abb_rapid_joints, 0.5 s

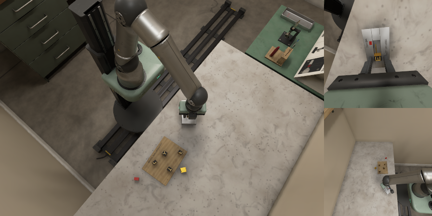R joints 0 10 -2 122 0 48 50, 436 -15 900, 0 0 -100, 79 61 0, 33. Torso joints 416. Camera 518 -323 1790, -22 27 -94, 78 62 0
MoveAbsJ [0.4,9.7,-1.8,121.8,0.1,48.3,50.1], vmax, fine, tool0;
g_MoveTo 33.0;
Set_torso [415.6];

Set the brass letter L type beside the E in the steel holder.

MoveAbsJ [0.7,9.0,-1.8,121.1,0.4,49.9,49.2], vmax, fine, tool0;
g_MoveTo 31.7;
